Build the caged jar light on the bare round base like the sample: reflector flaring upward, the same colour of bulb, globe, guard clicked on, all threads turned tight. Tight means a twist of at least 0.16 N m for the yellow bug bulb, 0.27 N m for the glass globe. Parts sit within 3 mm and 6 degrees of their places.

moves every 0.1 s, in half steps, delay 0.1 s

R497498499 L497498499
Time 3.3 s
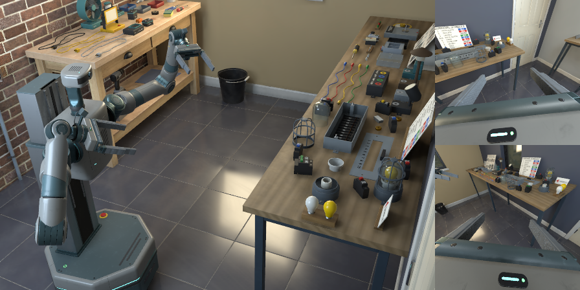C533 R411732623578543544538523410128e349771545 L475730775546538420418485445128e417781854

R497496499 L497496499
R497490499e500494500 L497490499e502492499
R497482499e500484500 L497480499e502484499
R497470499e500474500 L497470499e502472499
R497460499e500462500 L497460499e500462500
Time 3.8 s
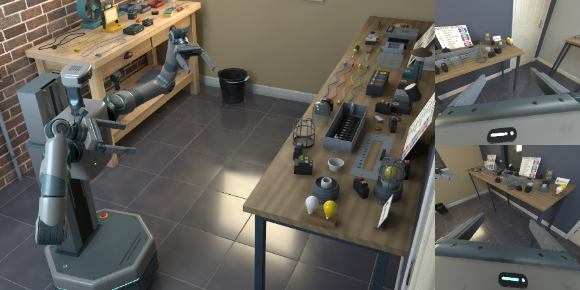C533 R411731623578544544538523410128e350770545 L475729775546538420418485445128e417780854

R497450499e503452501 L497448499e500450500
R497440499e503442501 L498438501e500440500
R497430499e506434501 L498430501e500432500
R498426501e506430501 L497428499e500430500
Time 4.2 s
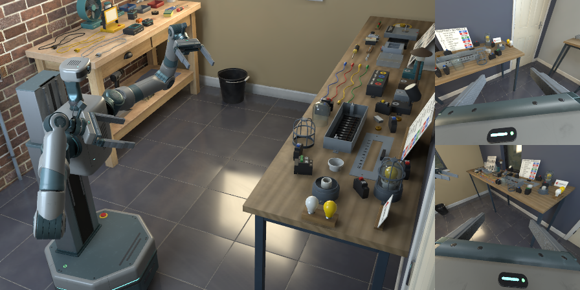C533 R411724623578544544538523410128e350763545 L475722775546538420418485445128e417773854

R498428501e506432501 L497428499e500430500
R498430501e503434501 L497430499e502432499
R497434499e503438501 L497434499e502436499
R497436499e500440500 L497436499e502438499
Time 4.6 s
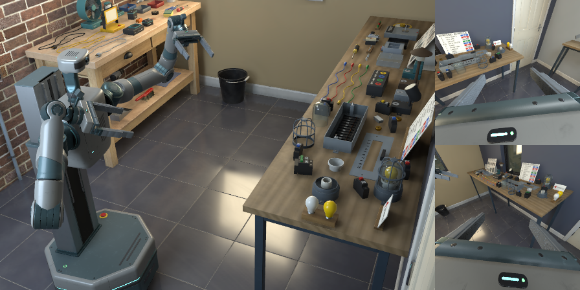C533 R411713623578544544538523410128e350752545 L475711775546538420418485445128e417762854

R497438499e500442500 L497436499e502440499
R497438499e500442500 L497436499e502438499
R497436499e503440501 L497436499e502438499
R497438499e500442500 L497438499e502440499
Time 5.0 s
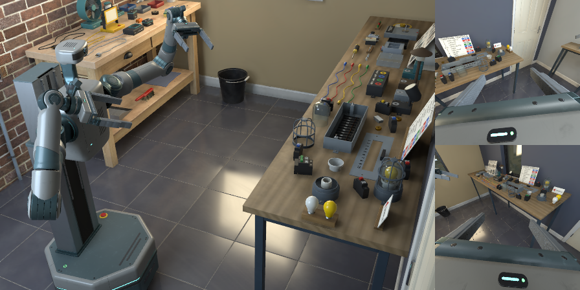C533 R411703623578544544538523410128e350742545 L475701775546538420418485445128e417752854

R497438499e503442501 L497438499e502440499
R497440499e500444500 L497440499e502442499
R497442499e500446500 L497442499e502444499
R497444499e500448500 L497444499e502446499
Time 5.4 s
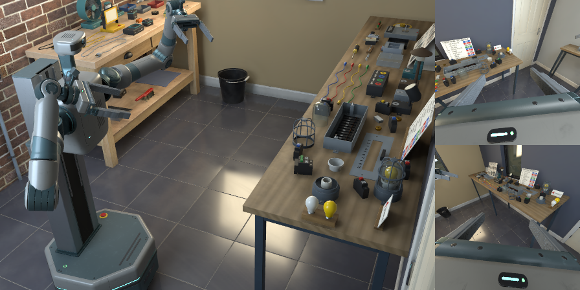C533 R411693623578544544538523410128e350733545 L475692775546538420418485445128e417742854

R497446499e500448500 L497444499e502448499
R497444499e503446501 L497442499e502444499
R497442499e503444501 L498440501e502442499
R496440501e503444501 L497440499e500442500
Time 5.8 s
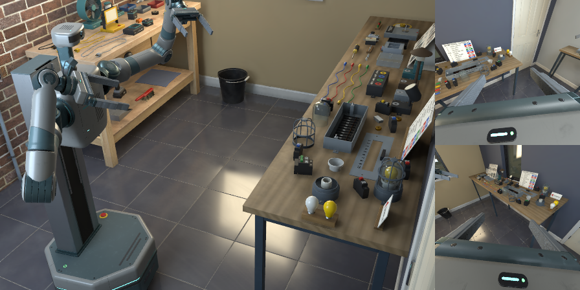C533 R411685623578544544538523410128e350724545 L475683775546538420418485445128e417734854

R496440501e501444502 L496440501e500442500
R496442501e500444500 L496442501e502444499
R497446499e500448500 L496446501e502448499
R497448499e500452500 L497448499e502450499
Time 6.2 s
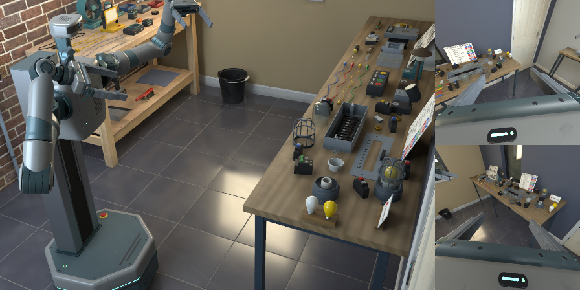C533 R411677623578544544538523410128e350715545 L475675775546538420418485445128e417725854

R497450499e500454500 L497450499e502452499
R497450499e503452501 L497448499e502452499
R497448499e503452501 L497446499e502450499
R497446499e503448501 L497444499e502448499
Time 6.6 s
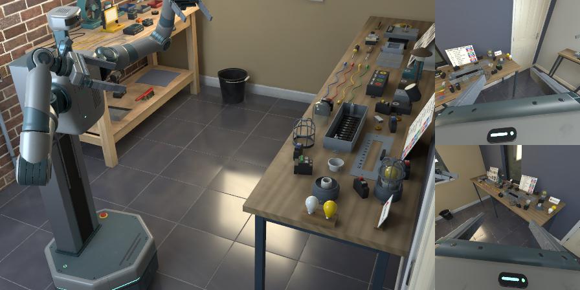C533 R411668623578544544538523410128e350707545 L475666775546538420418485445128e417717854

R497446499e500450500 L497446499e502450499
R497452499e497454499 L497452499e501454497
R497462499e494464499 L497462499e502464496
R497472499e496476498 L497472499
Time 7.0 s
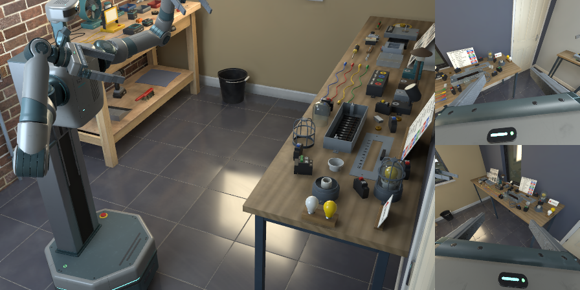C533 R411660623578544544538523410128e350699545 L475658775546538420418485445128e417709854

hold
hold
hold
hold
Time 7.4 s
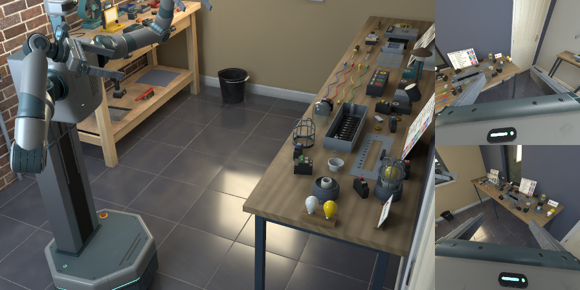C533 R411657623578543544538523410128e349696545 L475655775546538420418485445128e417706854

hold
hold
B504499500
B510497499
B517494497
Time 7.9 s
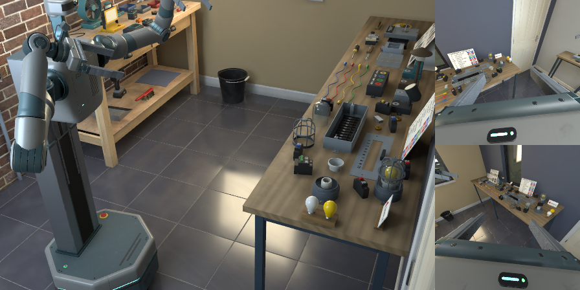C533 R411656623578543544538523410128e350696544 L475655775546538420418485445128e417706854

B524491496
B531489496
R499500496 B538487495
B543485494
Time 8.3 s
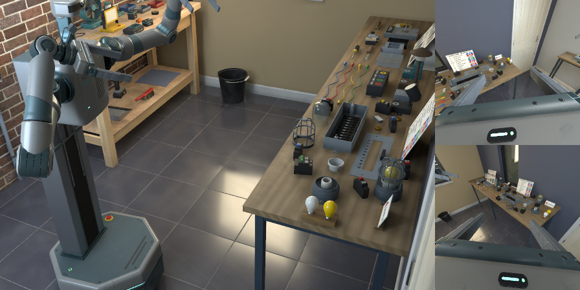C533 R418657616579544543537523410128e357696538 L484655767546538419417485446128e427706846

B548483494
B552482493
B556480492
B559479492
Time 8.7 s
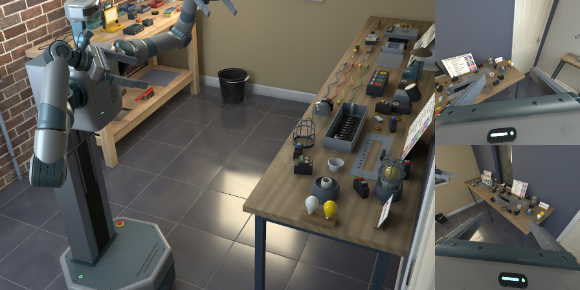C533 R436657599580544542535523409128e371696525 L505655749544538418416485448128e447706832

B562478492
B564477491
B564477491
B564477491
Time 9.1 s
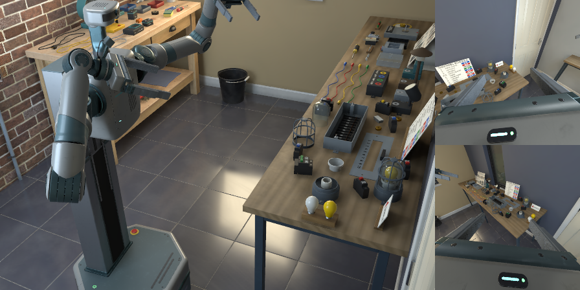C533 R456657579581544540532523408128e388696507 L528655727542538417415485450128e472706812

B564478492
B562478492
B559479492
B556480492
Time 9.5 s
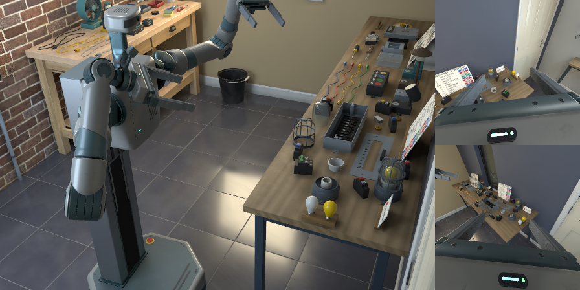C533 R475657559582544538530523408128e406696488 L552655705540538416414485452128e497706791

B553482493
B548483493
B543485494
B537487495
